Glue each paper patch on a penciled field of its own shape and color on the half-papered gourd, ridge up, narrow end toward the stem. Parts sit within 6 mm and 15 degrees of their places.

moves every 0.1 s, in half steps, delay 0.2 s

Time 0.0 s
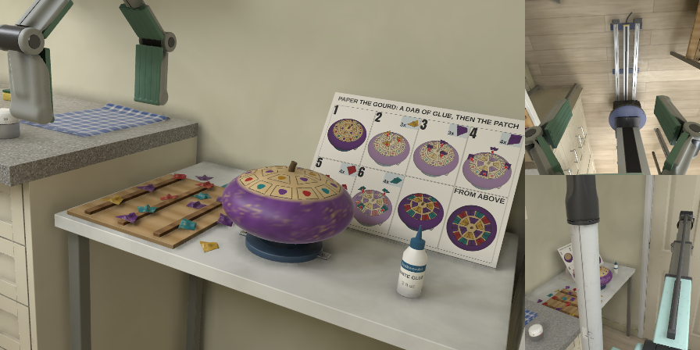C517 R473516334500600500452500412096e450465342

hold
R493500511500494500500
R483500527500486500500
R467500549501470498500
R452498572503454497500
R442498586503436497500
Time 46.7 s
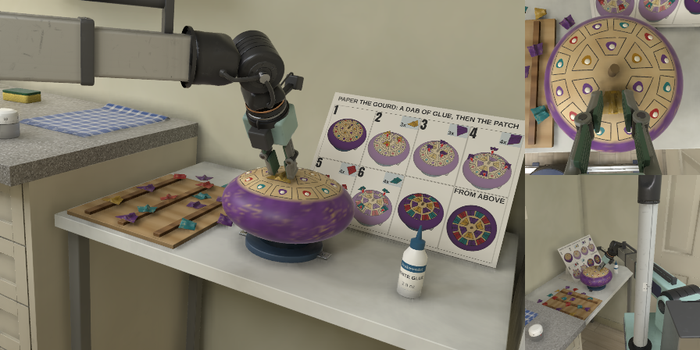C517 R514560463527582550588500453024e476513426

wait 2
R502500501
R497490505
R489474512499500502500
R472462536497506510500
R454464573495514519500
R445476610490526532500
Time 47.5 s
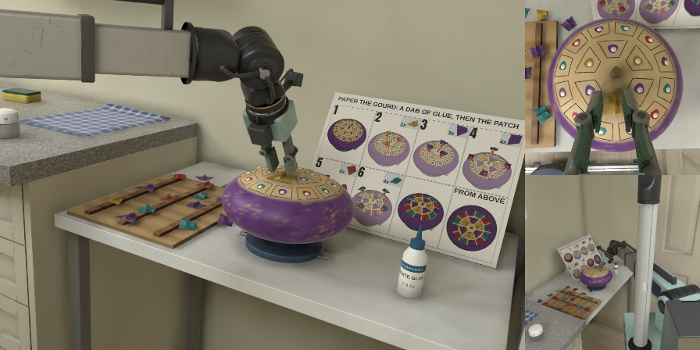C517 R513557465526583550588501452024e475510427

R440492635485536542500
R443506646480546546500
R451520650473554547500
R463532651468562543500
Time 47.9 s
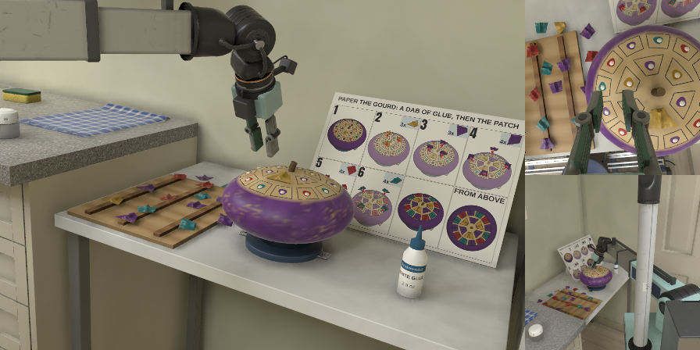C517 R504554484516590540576514437024e473504449

R476542649463568540500
R487552645461572531500
R496560642459574524500
R503568641457574514500
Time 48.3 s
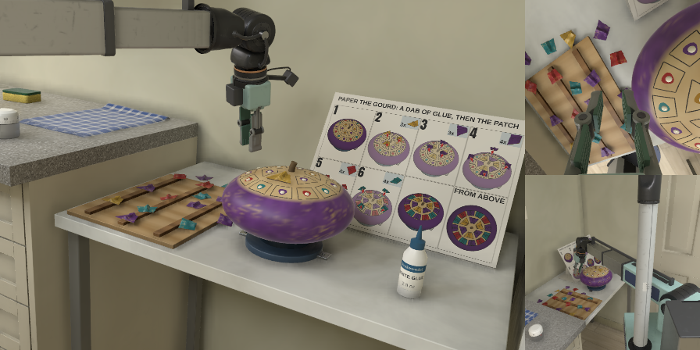C517 R499560509505598518545514412024e477505483

R507572640457574505500
R510574637461568498500
R511576631465560493500
R510572612471548492500
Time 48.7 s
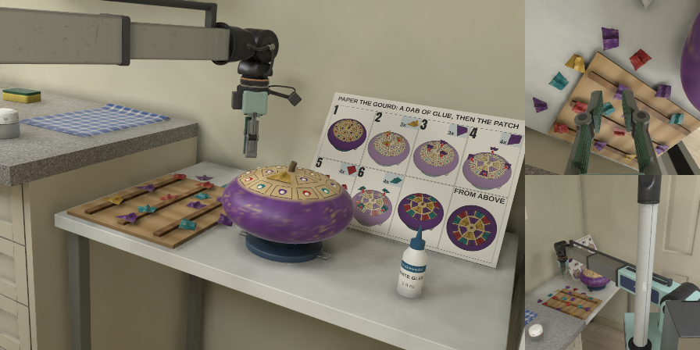C517 R500572531501600493505493400024e482514518

R507564583479536493500
R505548551489522493500
R502528523495512497500
R500514508
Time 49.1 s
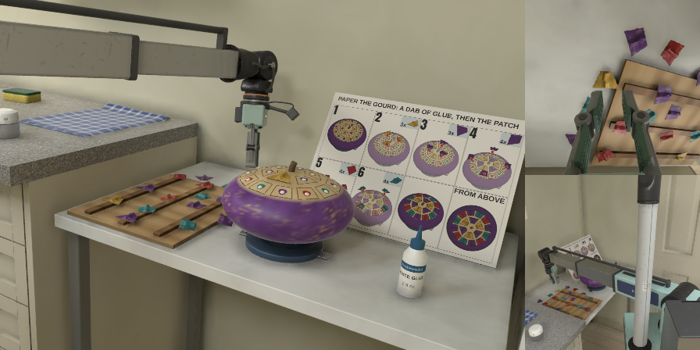C517 R502582547501598479482479404024e484525540

hold
hold
hold
R501514496
R502528492502502501500
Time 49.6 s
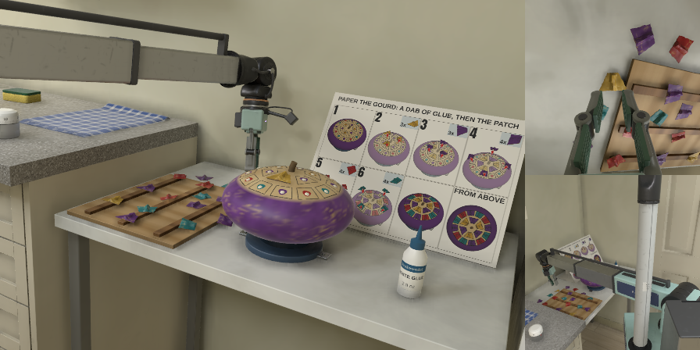C517 R502584548502597478480479404024e485527542

R501548488
R502556486502504501500
R502554486
R501544490
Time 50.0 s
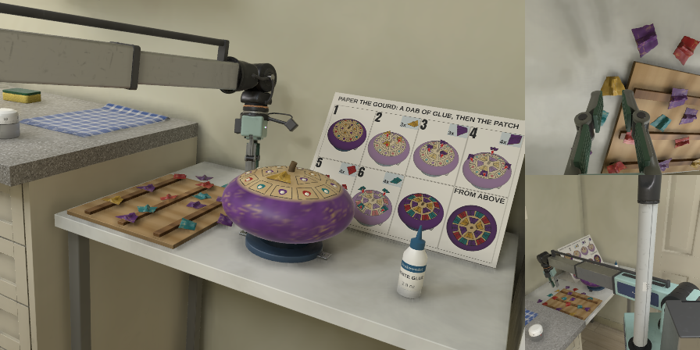C517 R502590546501598479479479405024e485532540

R500526494
R501512498
hold
hold
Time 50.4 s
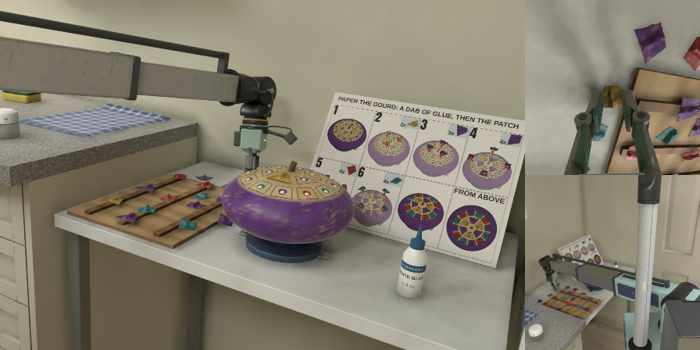C517 R502596545501598479478479405024e485537538

R500500500500500500476
hold
hold
hold
R500502500
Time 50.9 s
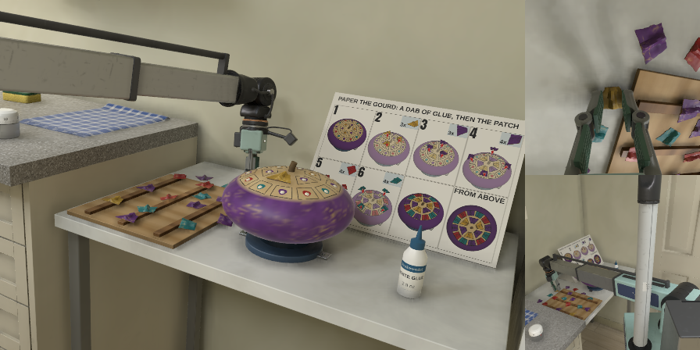C517 R502596545501598479478479405009e485537538

hold
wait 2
R501480504
R501456504
R505424487501508496500
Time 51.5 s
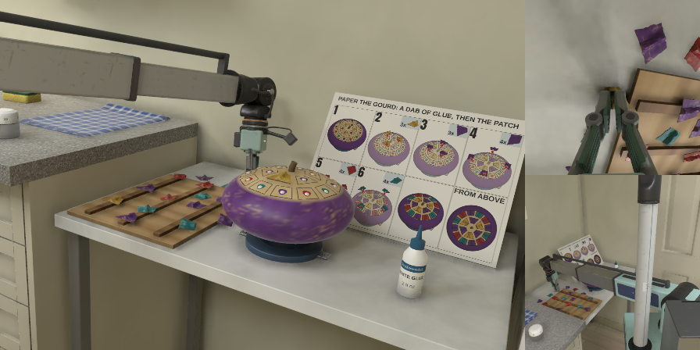C517 R502596545501598479478480405005e485537538

R508404461500516492500
R513394427499528487500
R517392403500538484500
R520396385499546479500
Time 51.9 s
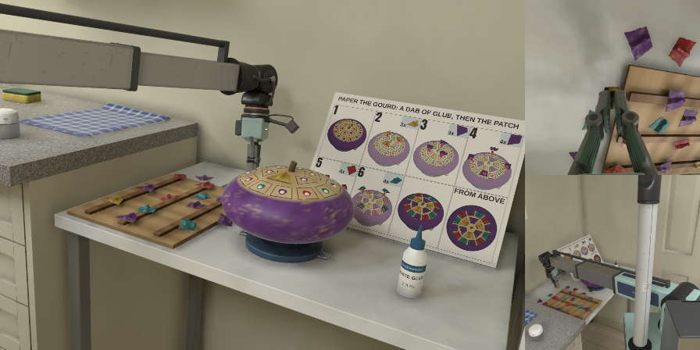C517 R503584542502598479473480406005e485525534

R523400374500552477500
R524410368500554475500
R525418364500554475500
R525432358500552475500
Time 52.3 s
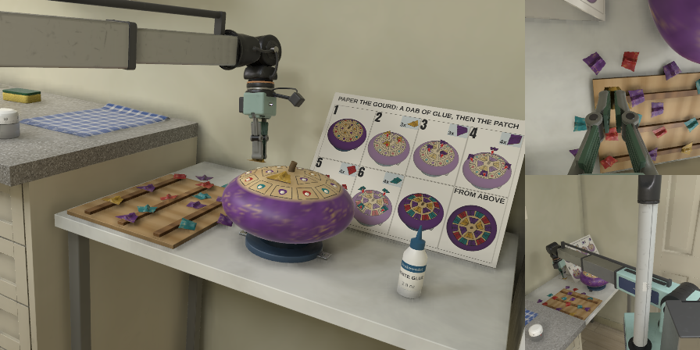C517 R506567524508597478448485416005e484510516

R526444352500550475500
R526464352499544479500
R526482360501538482500
R522508392501526488500
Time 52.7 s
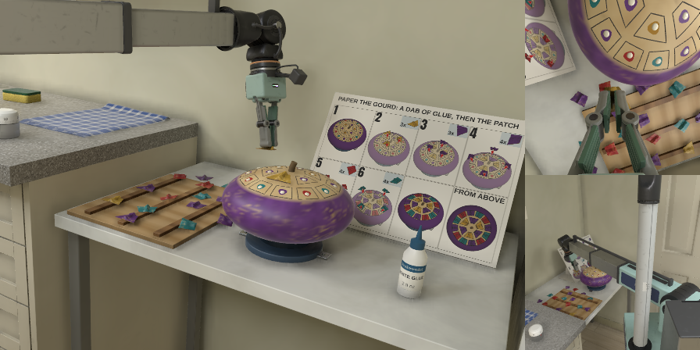C517 R510556500514596475424494435005e483502495

R517528426
R510534461499506498500
R505530483
R502518494
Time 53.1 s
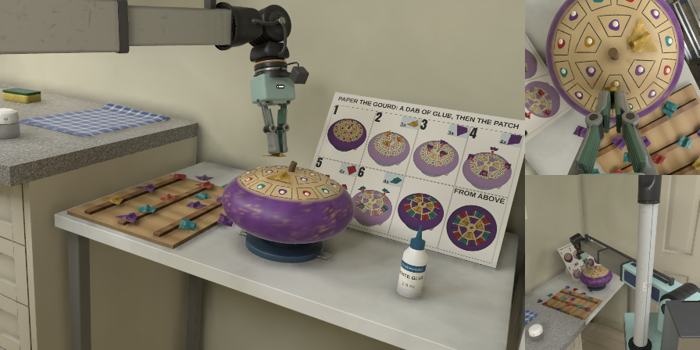C517 R513557483517595474415500447005e484505483

R501510496
hold
hold
R500504500500500500518
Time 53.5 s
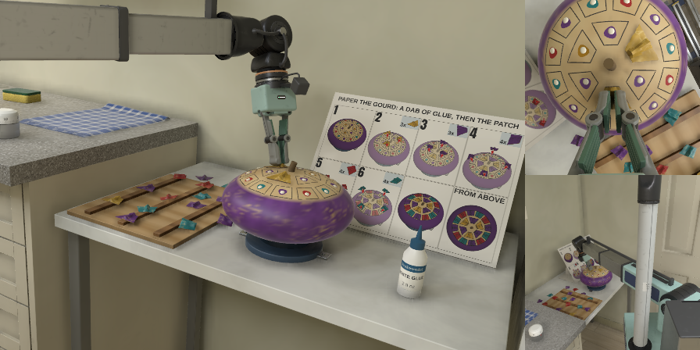C517 R514560482517595473415500447005e484507482

R500502500
hold
hold
hold
hold
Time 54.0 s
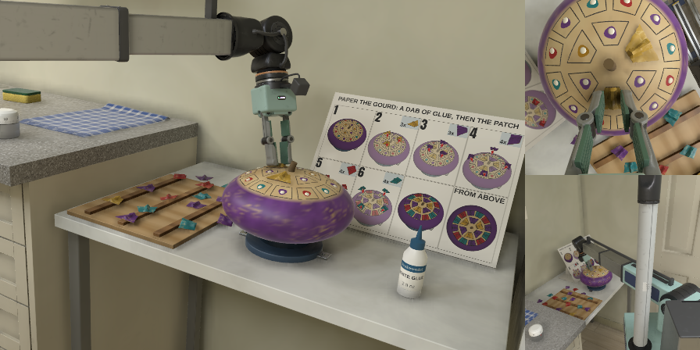C517 R514560482517595473415500447024e484507482

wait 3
R500498500
R493490504
R479478509500496500500
R452476518501484504500
R416486528499466510500
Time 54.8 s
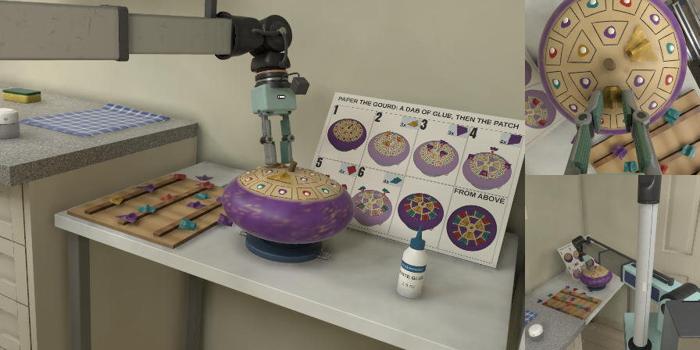C517 R513559482517595473415500447024e483506483

R390504533500446516500
R375518534499428520500
R374528533500416523500
R377532530500410525500
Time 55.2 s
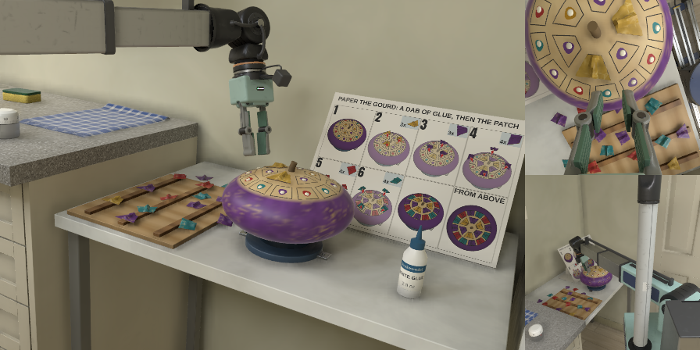C517 R497558487516596477432494427024e469504484

R383532529500408525500
R387532529500406523500
R390530527503404521500
R390530527503404519500
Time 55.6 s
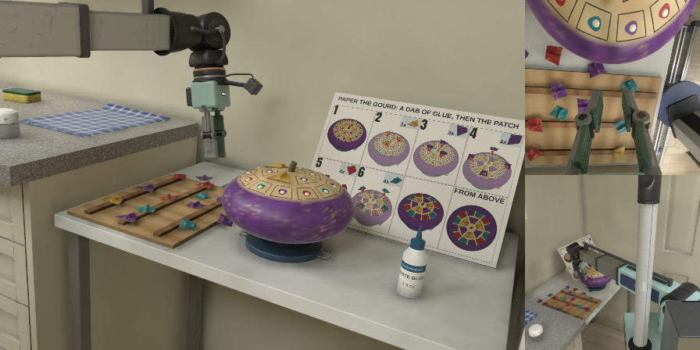C517 R478563492513598484477488403024e453508484

R390530527503404519500
R390532527504404517500
R385534528504406516500
R381534529504406516500
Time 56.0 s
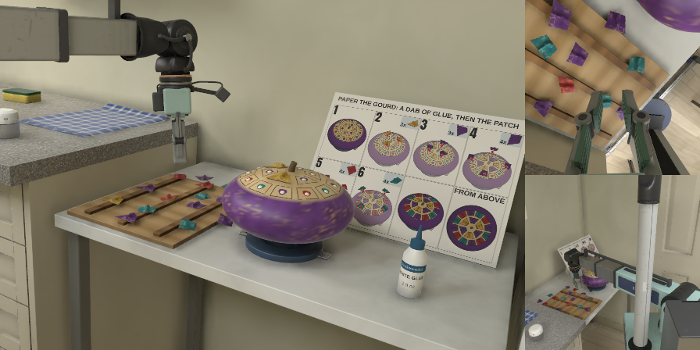C517 R460568497509599492532490406024e438512483

R379536528507410514500
R378540530507416512500
R392544526506430510500
R416544520504448507500
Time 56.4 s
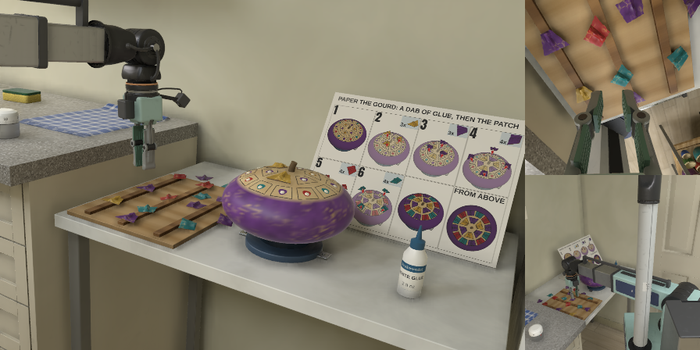C517 R441574502504600499574496433024e423516483

R447536513503468505500
R474522506
R489510503
hold
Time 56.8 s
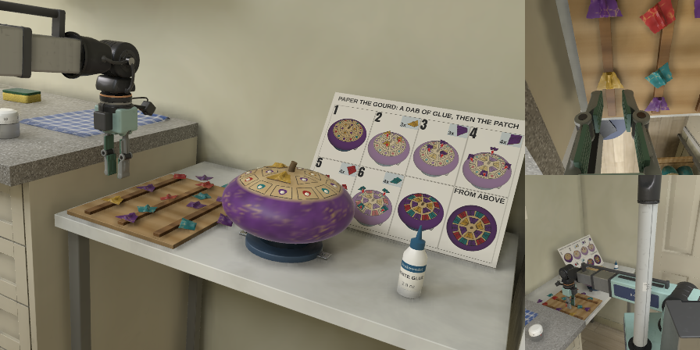C517 R430581505501600501588500453024e415522483

hold
hold
R500514500
R500530500
R502550501
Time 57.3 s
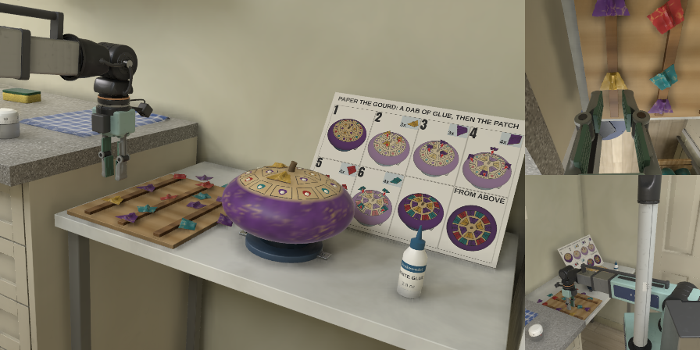C517 R429581505500600501588500453024e415522483

R502560501
R502556501
R500544500
R500526500
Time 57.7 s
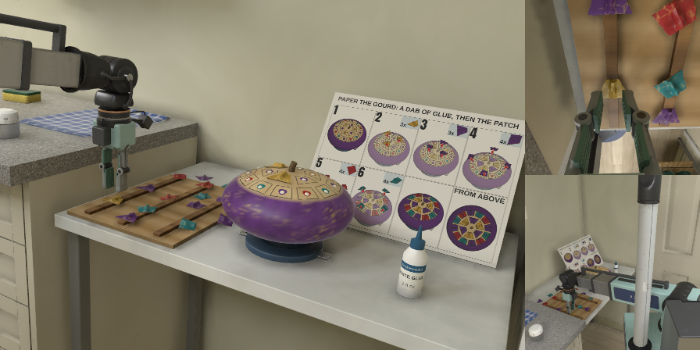C517 R429590505500600501588500453024e415529484

hold
hold
R500502500
R500502500500500500476
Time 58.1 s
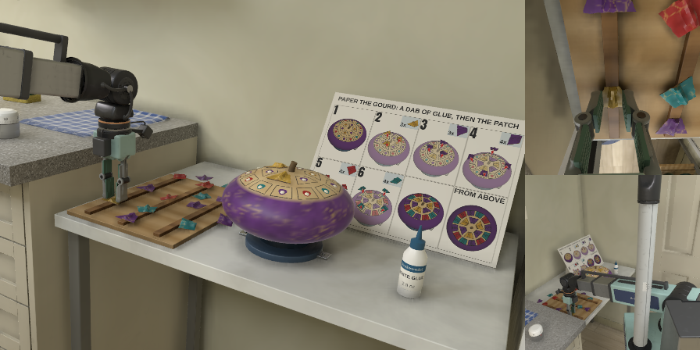C517 R429593505500600501588500453024e415532484

hold
hold
hold
hold
hold
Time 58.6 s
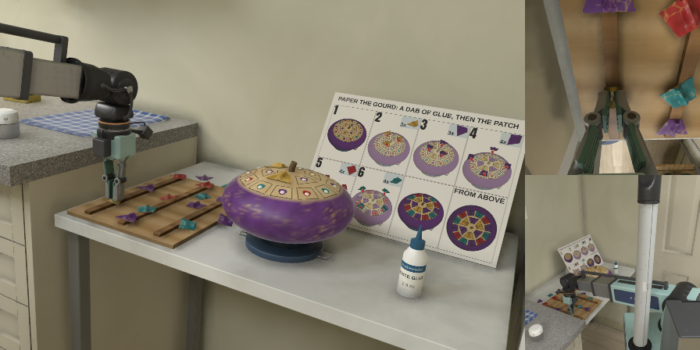C517 R429593505500600501588500453006e415532484

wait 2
R500478500
R504452499500498500500
R525424492500486500500
R552406483499472502500
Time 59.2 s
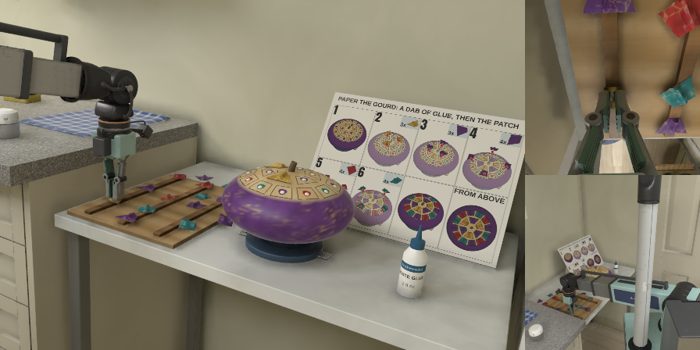C517 R430591505500600501588500453006e415530484

R579398473499456504500
R599396468497444503500
R610400467497434503500
R614402466499426504500
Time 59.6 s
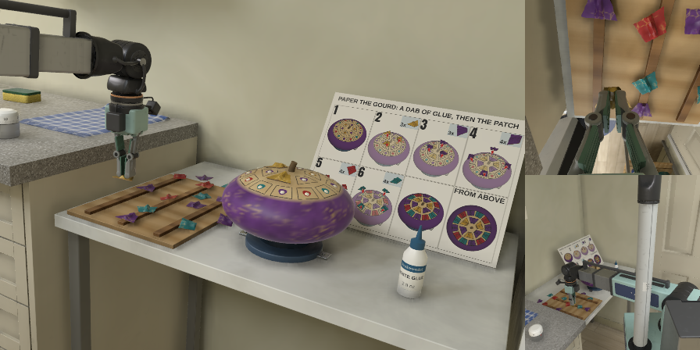C517 R440575501499600501596502472006e425517481

R615406464498420506500
R615408464500418506500
R615416464500416506500
R617422464502414507500
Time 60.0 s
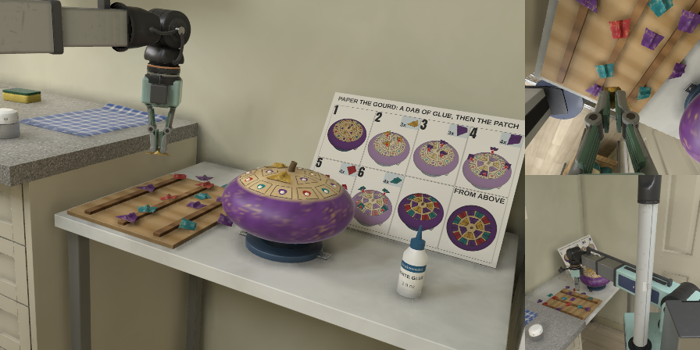C517 R458559496496600499599504515006e443503478

R621436463504414507500
R626448462506414508500
R630464460506414508500
R635478459508414508500
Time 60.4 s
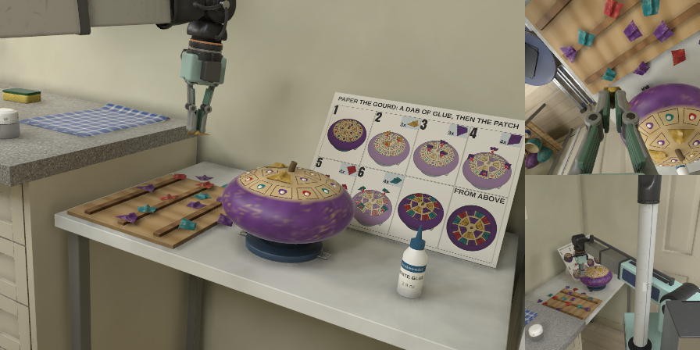C517 R478548490492600499581507559006e463494474

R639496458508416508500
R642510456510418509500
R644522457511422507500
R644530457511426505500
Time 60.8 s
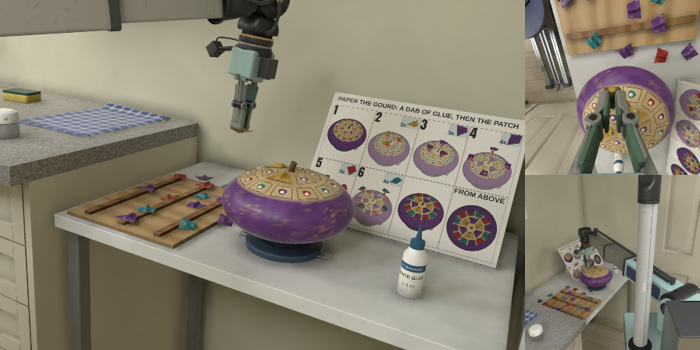C517 R500546483487599499545507589006e486492470

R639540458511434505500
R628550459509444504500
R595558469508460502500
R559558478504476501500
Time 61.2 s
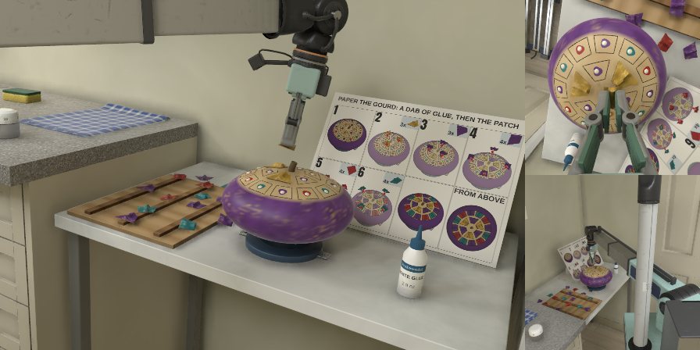C517 R522551476484599499508502600006e510497464

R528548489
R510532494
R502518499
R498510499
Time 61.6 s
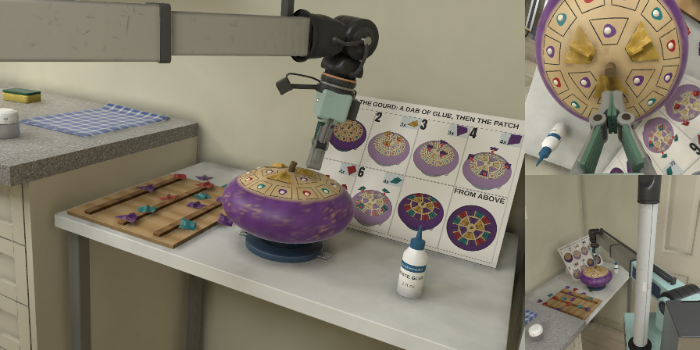C517 R530560473483599499497500600000e517504462

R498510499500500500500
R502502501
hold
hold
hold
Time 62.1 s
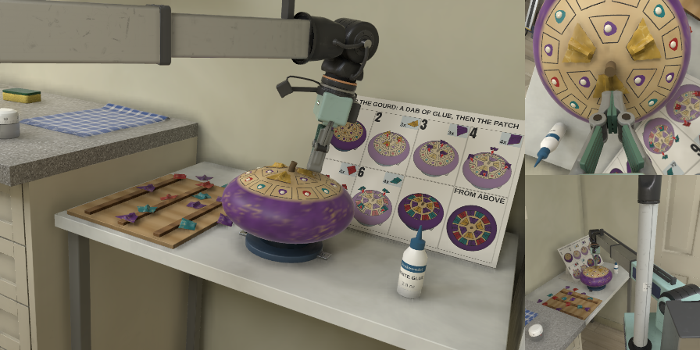C517 R530560473483599499497500600000e518504462

hold
R498480499501498496524
R497460497502494492500
R487444495503490488500
R479444493504488486500
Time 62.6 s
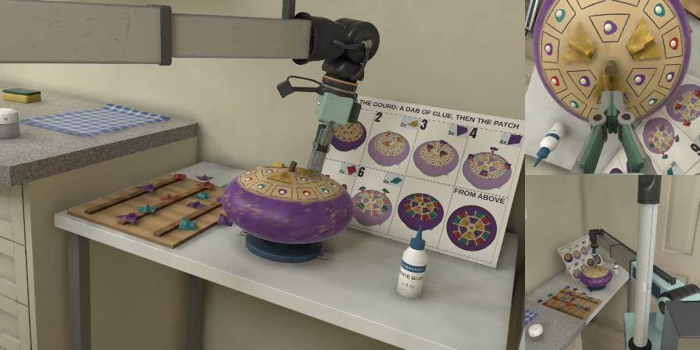C517 R530559473484599500496500600002e517502462

R483460495
hold
hold
R500498500
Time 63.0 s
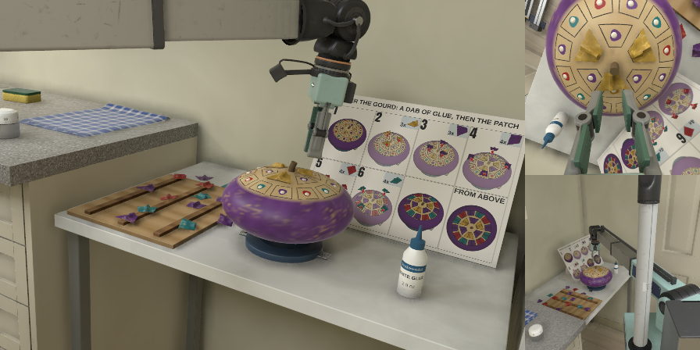C517 R528550472490600500491499600024e511495460

hold
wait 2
R498512499
R498526501
R496542501
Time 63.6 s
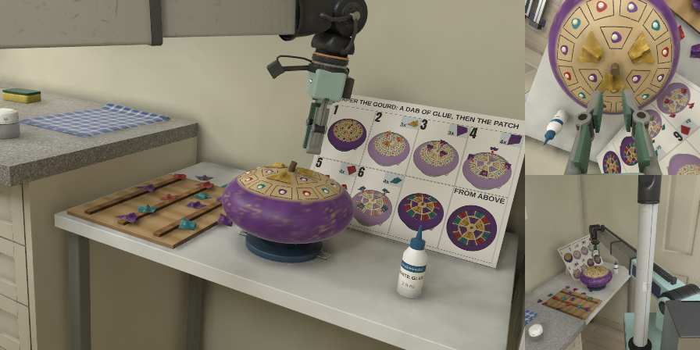C517 R528550472491600500491499600024e511495460

R496550501
R494548500
R496538499
R498522499
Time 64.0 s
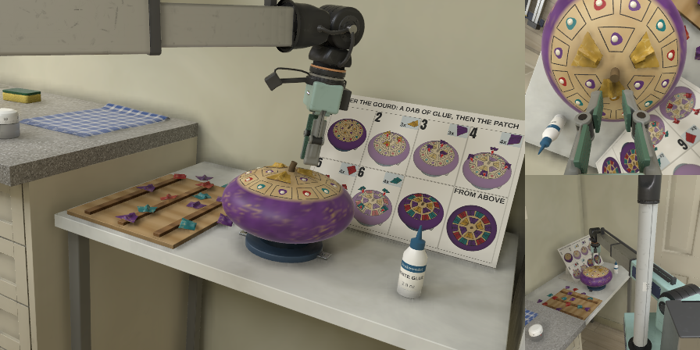C517 R527557472491600500491499600024e510502460

hold
R500504500
R500502500502500501476
hold
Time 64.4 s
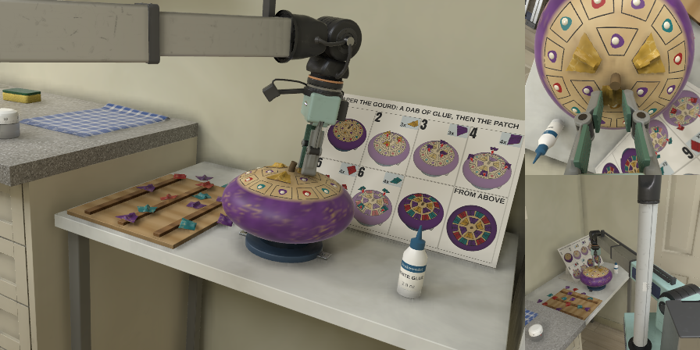C517 R527560472491600501491499600024e510504460

hold
hold
hold
hold
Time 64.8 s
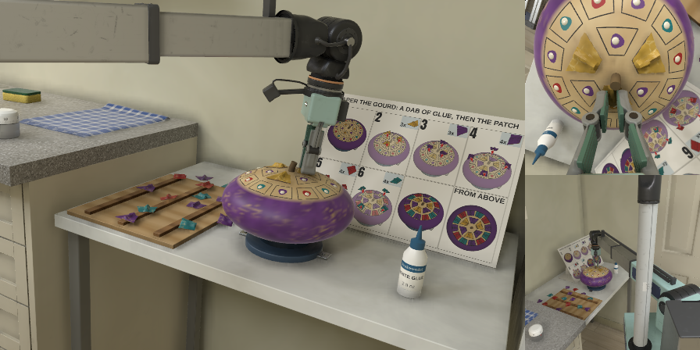C517 R527560472490600501491498600007e510504460

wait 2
R508490502497502503500
R515482504496506507500
R525490507495510511500
R527504507497510512500
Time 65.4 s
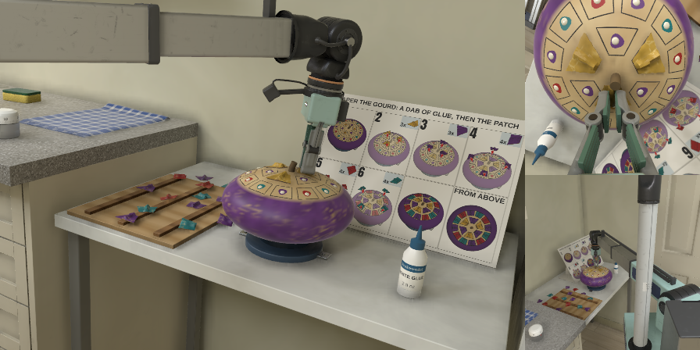C517 R527559472490599501491498600006e511503460

R519514505497508510500
R510516503
R502512501
R498510499
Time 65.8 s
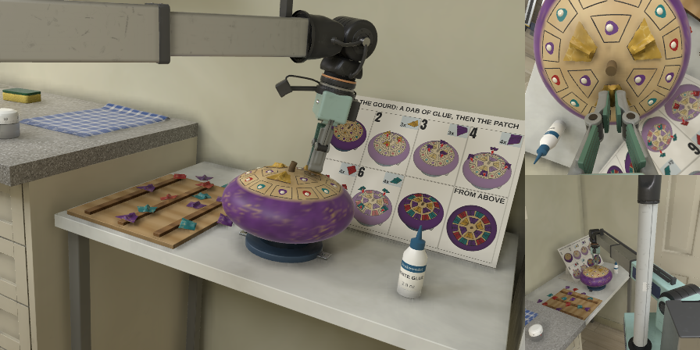C517 R531560473484599500496500600006e518505462

hold
hold
R500502500500500500518
hold
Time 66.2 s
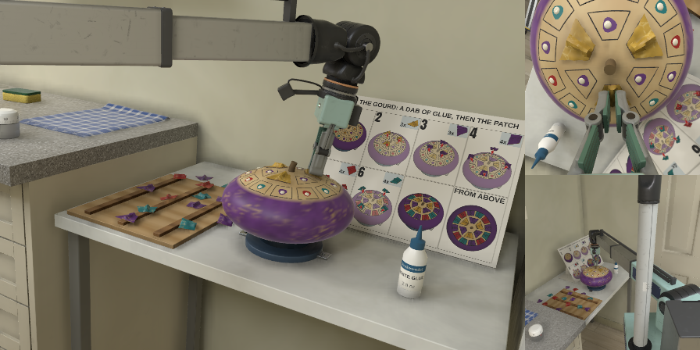C517 R531561473483599500497500600006e518505462

hold
hold
hold
hold
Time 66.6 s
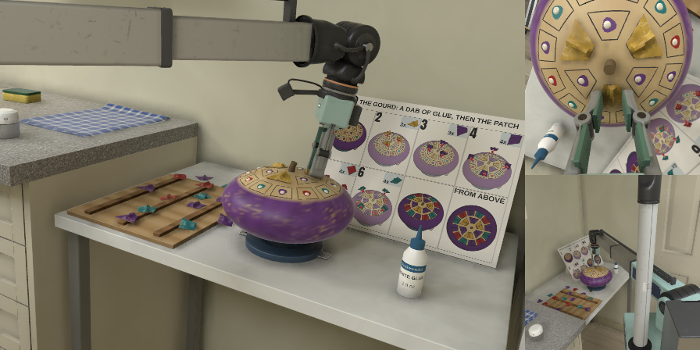C517 R531561473483599500497500600024e518505462

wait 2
R500500500
hold
R498496499
R494480500
R483464502498504499500
R453450506497518497500
R419446510495536497500
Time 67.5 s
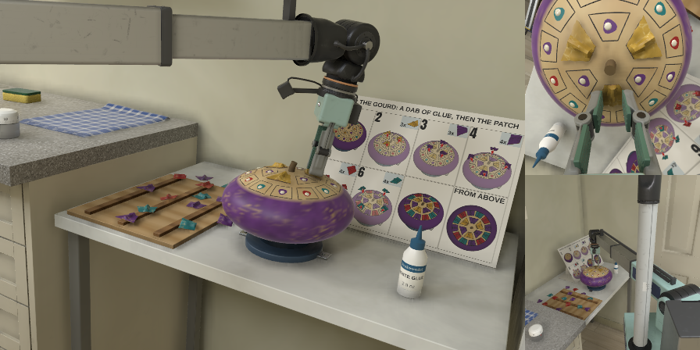C517 R530558473483599499497500600024e517503462

R387448512491554494500
R371454512489568495500
R366466513489578493500
R366476513489582493500
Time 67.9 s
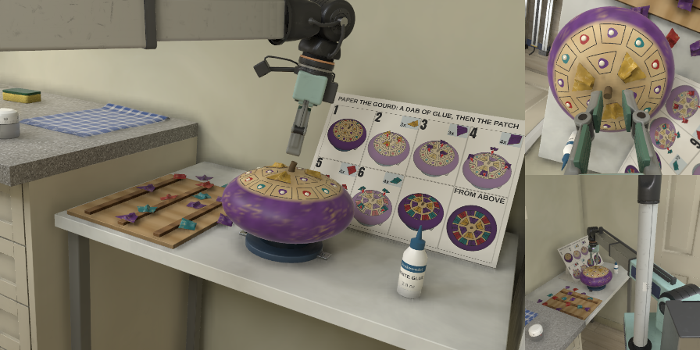C517 R515550475486599499522504597024e501496463

R371492512489586493500
R375506511489588493500
R381520512491588494500
R385530512493590494500
